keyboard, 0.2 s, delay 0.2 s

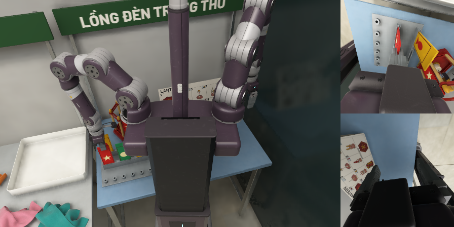R 332 761 885, 0 100 0, 34 0 -94, 94. L -401 970 774, 1 100 -1, -24 1 97, 3. Base. Camera 1140, -3 69 72, 100 5 0

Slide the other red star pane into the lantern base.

L> r17 x3
